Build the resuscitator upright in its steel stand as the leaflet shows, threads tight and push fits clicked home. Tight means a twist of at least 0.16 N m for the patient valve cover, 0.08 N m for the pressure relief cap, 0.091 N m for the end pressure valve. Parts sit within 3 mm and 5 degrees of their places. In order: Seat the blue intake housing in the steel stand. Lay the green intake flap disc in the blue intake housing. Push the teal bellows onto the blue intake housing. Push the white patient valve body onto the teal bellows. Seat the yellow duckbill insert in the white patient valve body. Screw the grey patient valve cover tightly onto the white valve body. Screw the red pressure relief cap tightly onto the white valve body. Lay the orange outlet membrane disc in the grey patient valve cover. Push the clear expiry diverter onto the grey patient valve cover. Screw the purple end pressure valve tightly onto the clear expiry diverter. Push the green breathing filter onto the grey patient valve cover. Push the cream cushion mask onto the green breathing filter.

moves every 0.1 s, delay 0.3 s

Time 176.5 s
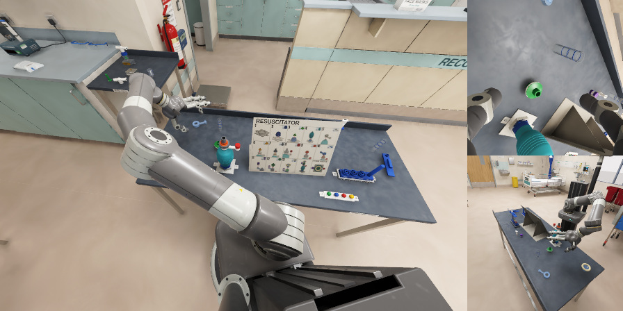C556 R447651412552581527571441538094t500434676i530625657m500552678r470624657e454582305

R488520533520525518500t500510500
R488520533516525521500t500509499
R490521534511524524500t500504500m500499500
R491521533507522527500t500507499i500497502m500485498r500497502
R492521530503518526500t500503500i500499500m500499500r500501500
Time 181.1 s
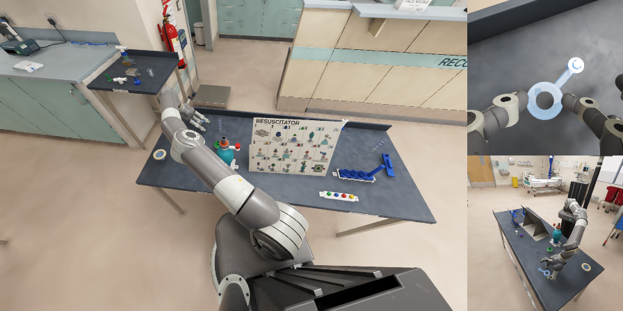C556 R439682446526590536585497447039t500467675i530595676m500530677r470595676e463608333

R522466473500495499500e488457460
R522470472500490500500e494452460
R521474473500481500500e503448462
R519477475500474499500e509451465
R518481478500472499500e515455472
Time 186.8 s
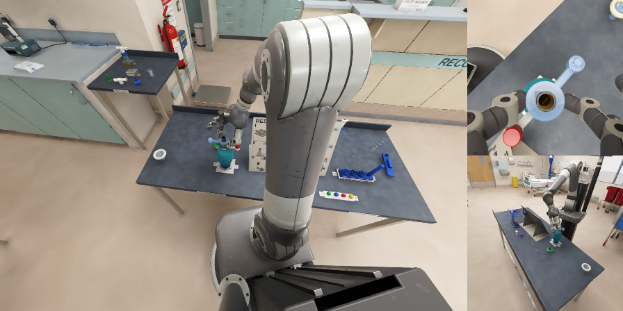C556 R493640367457587477447497585040t500467674i530595676m500530677r470594676e526528300

R499500500
R500500500
hold
hold
Rt500527490m500459482
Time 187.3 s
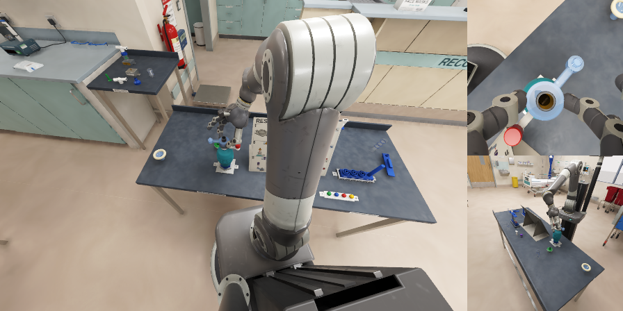C556 R494639367458588476447498585040t500467675i530595676m500530677r470594676e527527299

Rt500510498m500485496
Rt500499500m500500501
Rt500498500m500501500
Rt500497500m500502500
Rt500497500m500503500
Rt500492500i500514493m500508500r500514493
Ri500520489r500520489
Rt500495500i500520488r500522486
Rt500498501i500516489r500516489
Ri500511491r500511491
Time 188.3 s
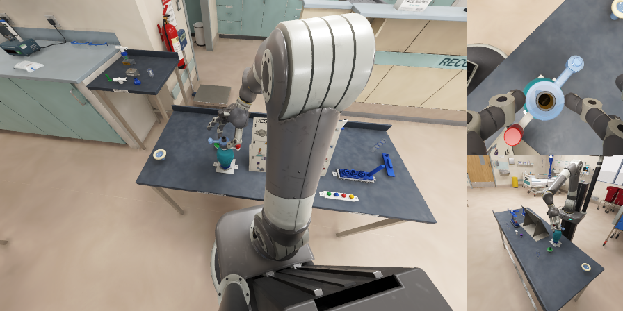C556 R494639366458588476447498585051t500462675i530598675m500536678r470597675e527527299

Ri500507494r500506495
Rr500502498
hold
Ri500501499r500505496
R500498500
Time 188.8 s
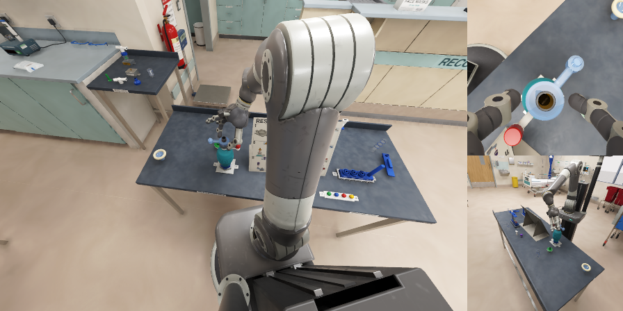C556 R494639366458588476447498585061t500457676i530624658m500541678r470621661e527527299

R500491500r500503497
R500482500t500504500m500496501
R501473502t500505500
R502467506t500505500m500495500
R509465516500500499500t500505500m500495500
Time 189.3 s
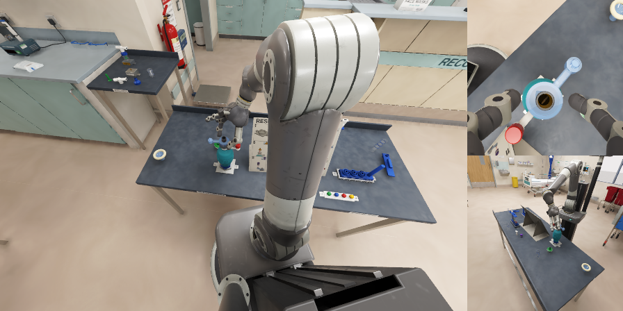C556 R494635366458588476447498585059t500457676i530624657m500540678r470624657e528527297

R517465527501500498500t500509498i500498502m500486497r500497502
R523472536502500497500t500503500i500501500m500498500r500500501
R528480541502500496500r500501499
R532488542502500496500
R536494541503500495500
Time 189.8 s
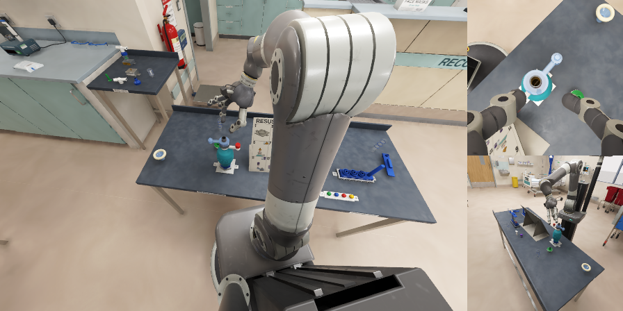C556 R500617378461589478447497585039t500466675i530624657m500529677r470623658e529527298

R538499539504499495500e497513529
R539503536505499495500
R541508534505500494500
R543512531505500493500
R543517529505500493500
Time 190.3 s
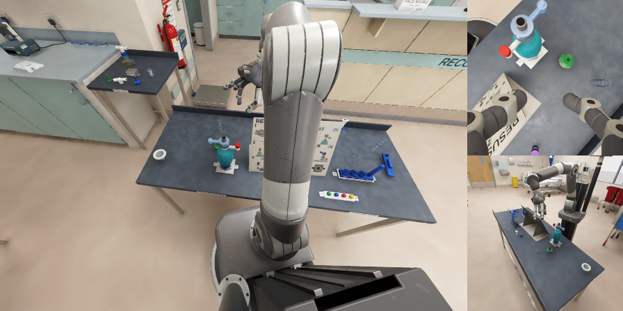C556 R518614398468593483446497584045t500465676i530624658m500533678r470624657e528532311

R542521526505500494500
R542525523505500494500
R541529520505500494500
R538534518505500493500
R535538515505500493500
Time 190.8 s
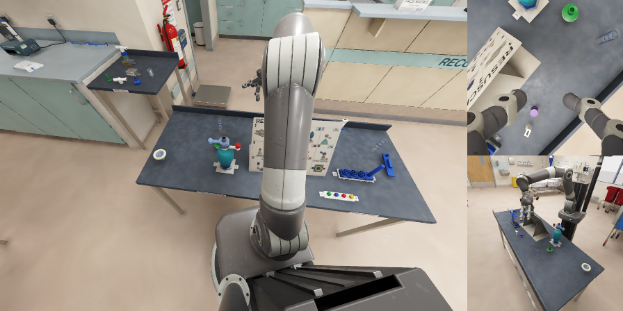C556 R544624415480598491445497583045t500465676i530624658m500533678r470624657e531541327

R531542512505500494500e501511512
R528546509505500495500e500511512
R523549507505500495500
R519551505505500495500
R512550503504500496500
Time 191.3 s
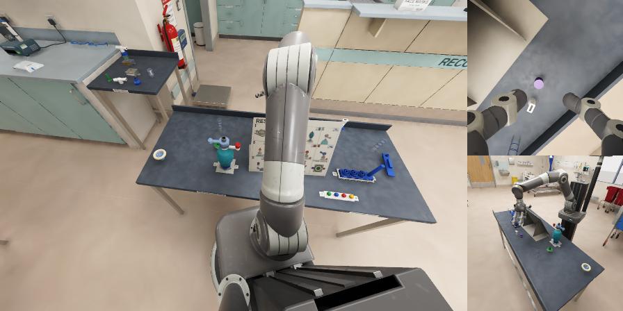C556 R562645423491600498444496583045t500465676i530624658m500533678r470625657e534549336

R507547502503500497500
R503538500
R501528499
R500514499
hold
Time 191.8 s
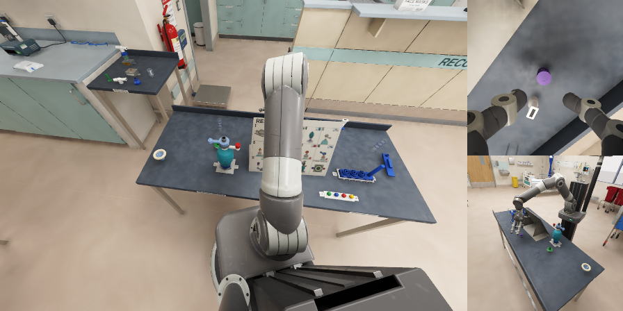C556 R569671425497600503444495583045t500465676i530624658m500533678r470625657e535556343

hold
hold
hold
R499508501
R498516501
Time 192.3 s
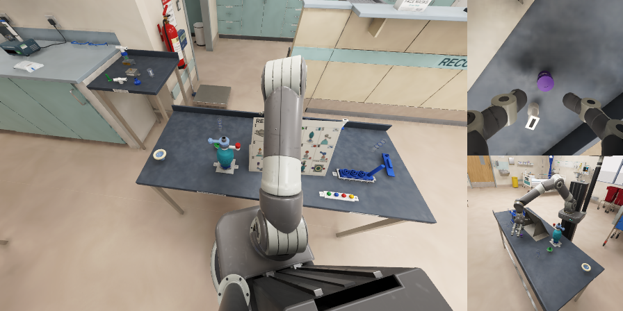C556 R569674425497600504444495583045t500465676i530624658m500533678r470625657e535557344

R498523501500500499500
R498526501501500499500t500504500m500496500
R498523501t500512500m500488500
R500515501t500512500m500488500e498508506
R500507500t500505499i500499500m500494498r500499501
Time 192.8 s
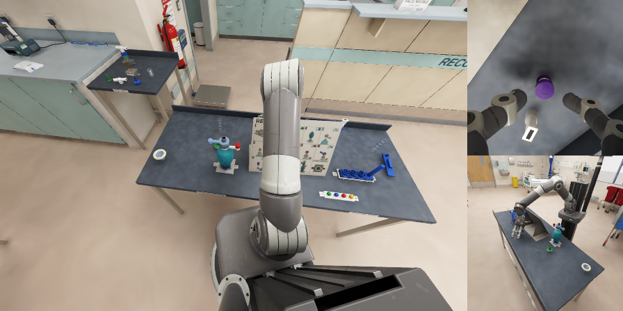C556 R568684426497600504444495583044t500465676i530624658m500533678r470625657e535561348

Rt500503500i500501499m500497500r500501500
Rt500504499i500501499m500494499r500499501
Rt500510497i500499500m500485495r500494505
Rt500515495i500495504m500477491r500493506
Ri500493506m500477491r500492506
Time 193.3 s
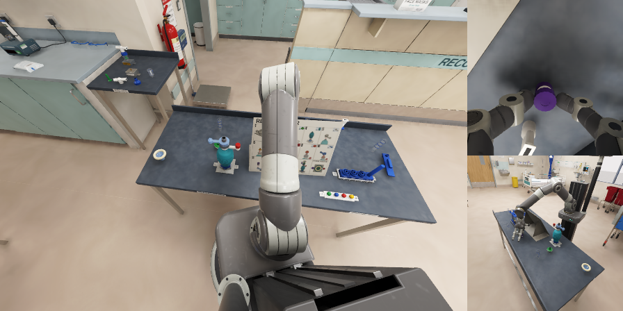C556 R568688426498600505444495583025t500475676i530622660m500523678r470625657e535563349

R500499500t500515494i500494504r500492506
R500491500i500495503r500492506
R500481500i500496503r500492505
R497468499i500492505r500492505
R493459499t500514495i500494504r500492505
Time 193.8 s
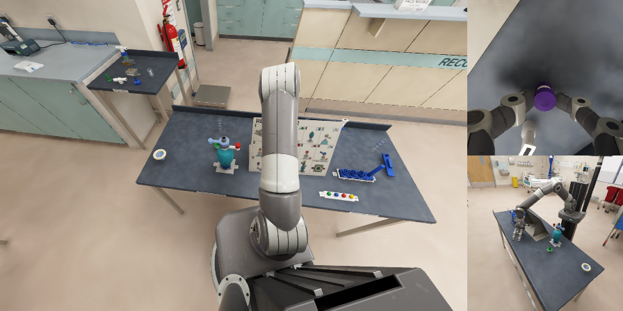C556 R568687426498600505444495583021t500476675i530611668m500521677r470613666e535562348

R486454498i500498501r500492505
R479454496i500498501r500492504
R473457495499497500500r500493503
R468461493499493500500i500497501r500494503
R464465491499486500500
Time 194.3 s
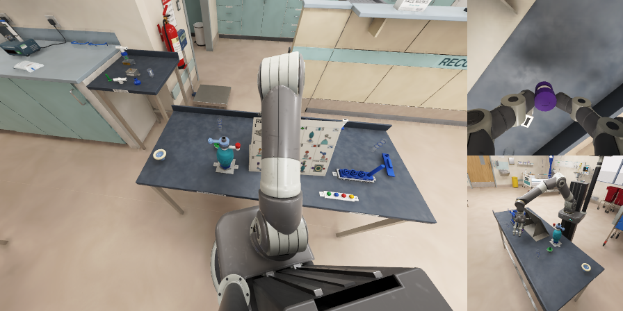C556 R562665425498600505444494583021t500476675i530605672m500521678r470601674e531552339

R461468489499478500500i500497501e490484478
R459472488499471500500i500495502e492485479
R458475486499467500500e495486479
R459477484499465500500i500495502e497487480
R459479482499464501500e498488481
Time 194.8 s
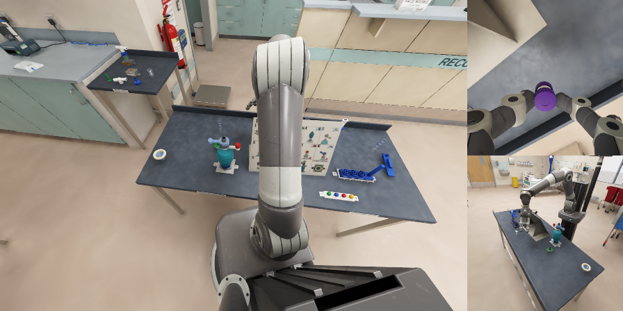C556 R542645419497600504420495560021t500476675i530600674m500521678r470595676e526541326

R459482481499464501500
R460485480500463500500
R461485478500463500500
R461486475499464500500
R460487473499465500500
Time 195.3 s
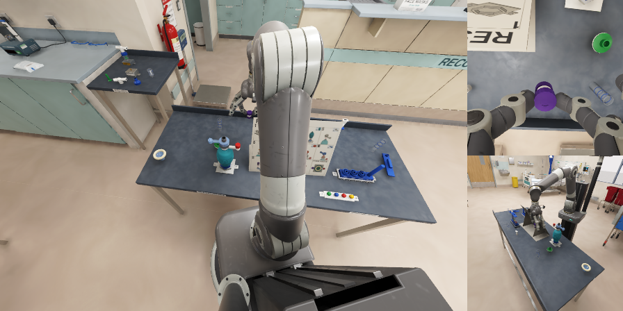C556 R520635409495600501400495494021t500476675i530595676m500521678r470595676e525534315

R460489471499466500500
R461489469500469500500
R463491467500474500500
R464492464500481500500
R466493463499488500500
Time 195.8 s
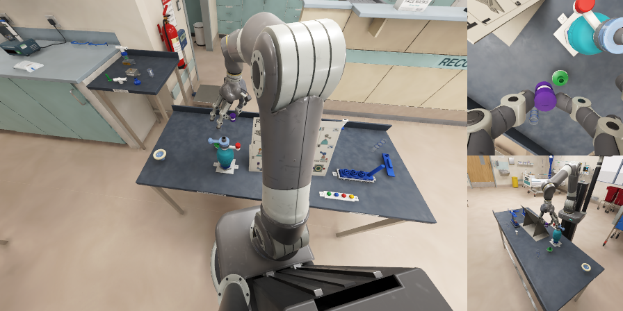C556 R498628394496600498425496434021t500476675i530595676m500521678r470595676e524529304

R469495463
R473498464499499500500
R480500471
R487501481
R494502491
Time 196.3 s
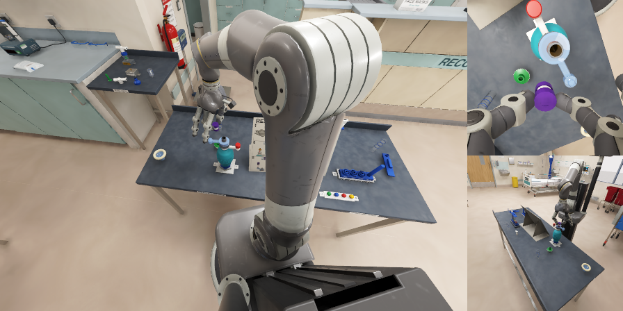C556 R480625373498600497440496420021t500476675i530595676m500521678r470595676e525526292

R498501497
hold
hold
R500504500499500501500
R500508500499500502500
R500509500
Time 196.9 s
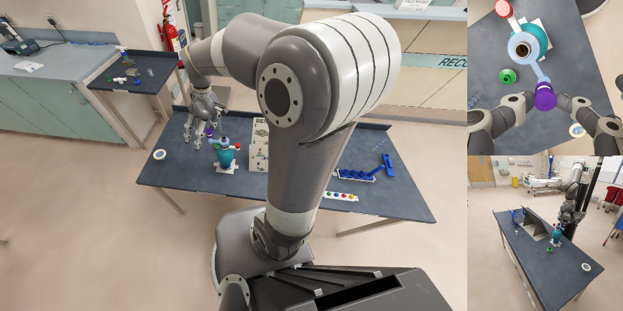C556 R476625368497600497440496420021t500476675i530595676m500521678r470595676e525525289

R500509500
R500509499
R500508500
hold
hold
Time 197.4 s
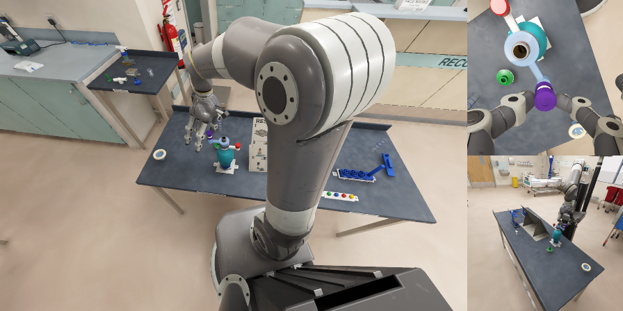C556 R476629368496600496440494420021t500476675i530595676m500521678r470595676e525525291

hold
R501500500500513500500
R501500500500527500500
R501500500500536500500
R500500500500542500500
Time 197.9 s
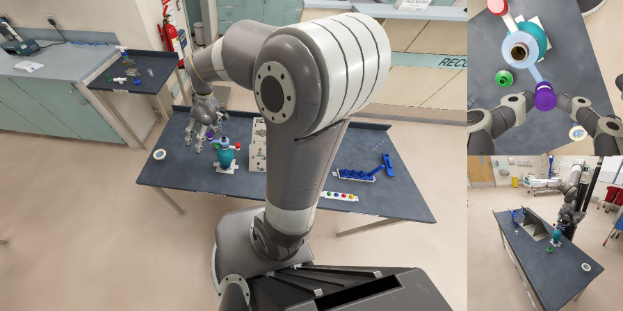C556 R476631368496600496438494422021t500477675i530595676m500521678r470595676e525525290

R501500500499545500500
R501500500500546500500
R500500499500545500500
R501500499500545500500
R501500500500544500500
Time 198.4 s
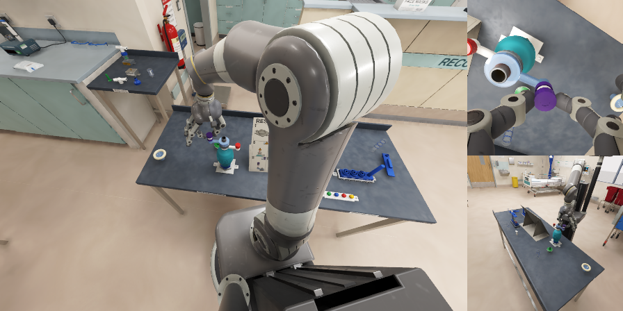C556 R477631368494600499401494486021t500477675i530595676m500521678r470595676e526525288

R500500499500543500500
R500500499500543500500
R500500499500544501500
R500500500500545501500
R500500500500545500500
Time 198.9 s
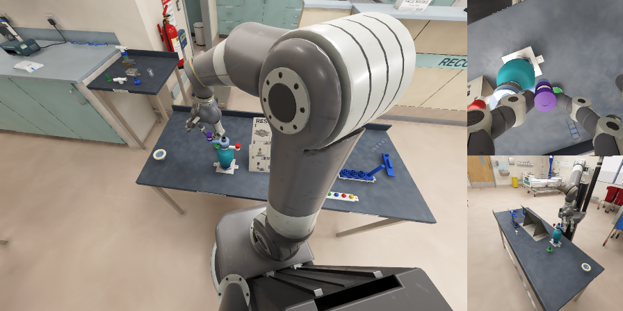C556 R477631368496600504419494558021t500476675i530595676m500521678r470595676e526524286

R499500499499546500500
R499500499499546500500
R500500500500546500500
R500500499500546500500
R500500499500547500500
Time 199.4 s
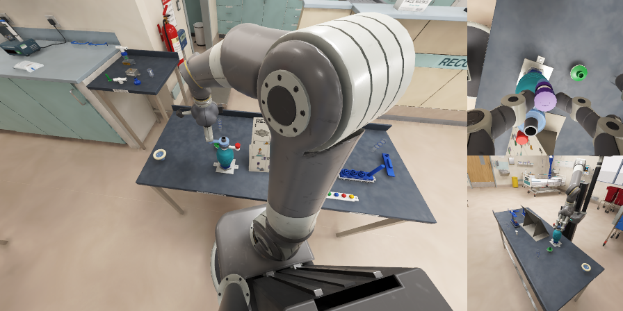C556 R477631367500600505501495600021t500476675i530595676m500521678r470595676e525525286

R499500500500549500500
R499500500500549500500
R499500500500549500500
R500500500499549500500
R499500500499544500500e492502502
